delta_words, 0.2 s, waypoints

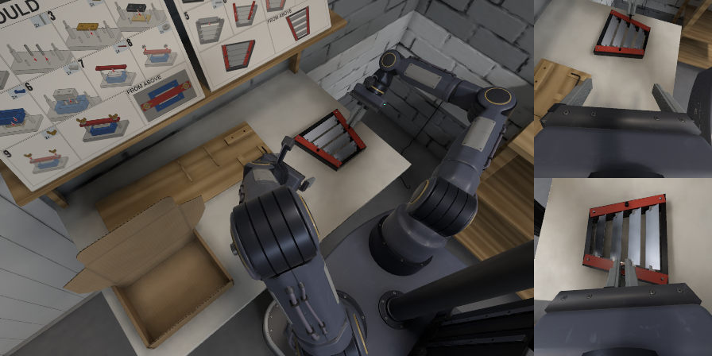R 328 880 711, -44 76 -47, -72 0 69, 8. L 106 777 459, 44 71 55, 78 0 -62, 110. Base. Camera 1755, 4 88 48, 100 -4 0

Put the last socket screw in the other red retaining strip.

R down 5 tipaway 0 close 7 L right 0 B500500500
